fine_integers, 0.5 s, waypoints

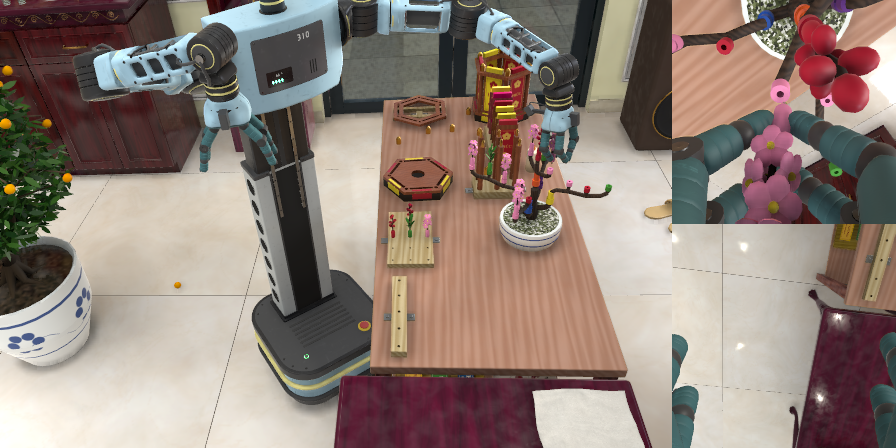R 455 -287 570, 0 0 -100, 47 88 0, 112, tips 19 -66 131, 19 66 131, -19 66 131, -19 -66 131. L 571 487 308, 17 4 -98, -24 97 0, 5, tips 18 9 130, 19 -13 131, -19 -6 130, -19 4 130. Base. Camera 1416 -566 1197, -69 34 -64, 51 86 -9
45483,-28656,56961,-7677,-30440,1,11170,1857,-6587,13115,1857,6571,13121,-1857,6571,13121,-1857,-6573,13120,57072,48673,30776,-3586,29453,242,519,1838,883,13043,1857,-1256,13077,-1857,-609,12982,-1857,445,12990,0,0,0

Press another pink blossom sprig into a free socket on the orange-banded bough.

45475,-28634,56963,-7676,-30437,-5,11170,1857,-6583,13116,1857,6567,13123,-1857,6567,13123,-1857,-6567,13123,57007,48505,30404,-3635,29408,-491,0,1838,-368,12388,1857,795,12020,-1857,1161,11977,-1857,-1292,11897,5,-1,-4
